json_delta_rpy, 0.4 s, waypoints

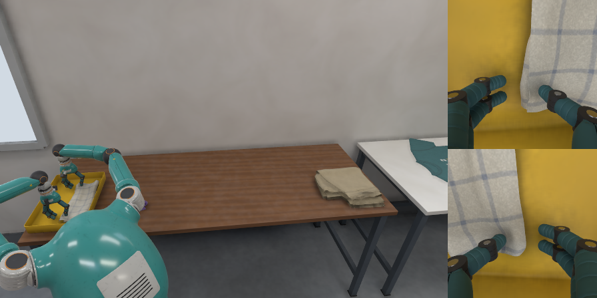R 646 -216 831, -7 -7 -99, 71 70 -10, 41, tips 0 -30 145, 12 28 147, -12 28 147. L 475 -40 831, -7 -8 -99, -71 -70 11, 41, tips 0 30 145, 12 -28 146, -12 -28 146. Base. Camera -850 285 1877, 53 -67 -52, -78 -62 0

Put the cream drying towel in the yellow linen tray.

{"right": {"position": {"x": -8.7, "y": -15.6, "z": 130.3}, "rotation": {"roll": 3.8, "pitch": -3.4, "yaw": -7.8}, "grip": 0.33, "thumb": {"thumb_x": 0.0, "thumb_y": -0.1, "thumb_z": 0.0}, "index": {"index_x": 0.0, "index_y": 0.2, "index_z": 0.0}, "middle": {"middle_x": 0.0, "middle_y": 0.1, "middle_z": -0.1}}, "left": {"position": {"x": -13.6, "y": 28.4, "z": 131.8}, "rotation": {"roll": 3.8, "pitch": -3.6, "yaw": -6.9}, "thumb": {"thumb_x": 0.0, "thumb_y": 0.1, "thumb_z": 0.0}, "index": {"index_x": 0.0, "index_y": -0.1, "index_z": -0.1}, "middle": {"middle_x": 0.0, "middle_y": -0.6, "middle_z": -0.3}}, "base": {"forward": -0.2, "left": -0.1, "turn_left": 0.0}}
